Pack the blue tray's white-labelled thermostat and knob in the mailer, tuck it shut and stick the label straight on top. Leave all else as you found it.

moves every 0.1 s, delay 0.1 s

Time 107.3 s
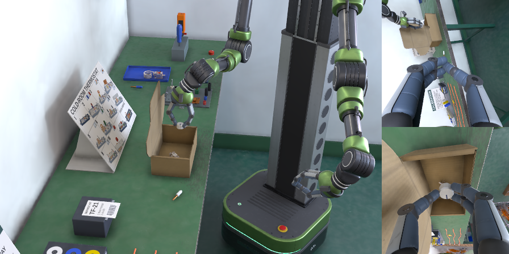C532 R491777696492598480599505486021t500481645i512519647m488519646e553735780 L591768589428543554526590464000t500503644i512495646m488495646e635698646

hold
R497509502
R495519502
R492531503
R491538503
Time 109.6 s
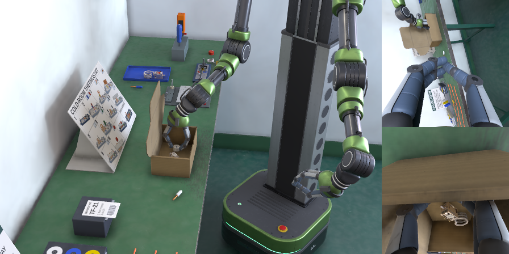C532 R487805696492598480599505486027t500478645i512521647m488521647e552735779 L591768589428543554526590464000t500503644i512495646m488495646e635698646

R504448500500499500500i500506500
R513440498500498501500
R523439494500496502500
R536446486501491503500
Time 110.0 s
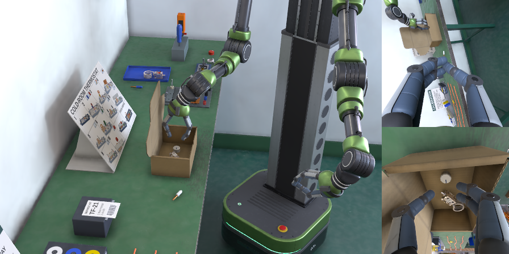C532 R488790696492598480599505486042t500470645i512529647m488529647e553735780 L591768589428543554526590464000t500503644i512495646m488495646e635698646

R546454478501487505500
R552462473501483506500
R555465470501481507500
R555467470501481507500
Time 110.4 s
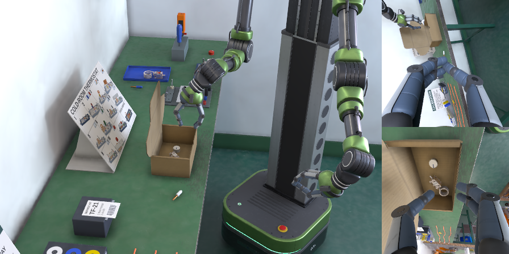C532 R502773689489597479599511499042t500470645i512529647m488529647e556735781 L591768589428543554526590464000t500503644i512495646m488495646e635698646

R556466469501481507500
R556466470501481507500
R556466470501481507500
R555467470501480508500
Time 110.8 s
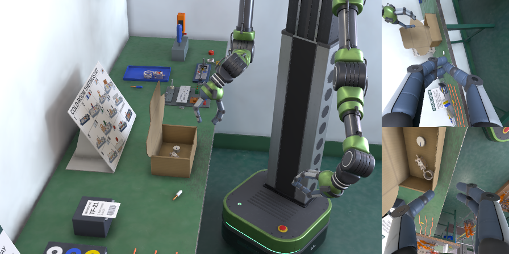C532 R520762679486597478596519520042t500470645i512529647m488529647e559735777 L591768589428543554526590464000t500503644i512495646m488495646e635698646

R555467470501481507500
R551469473501482507500
R547472475501484506500
R538477481500486505500
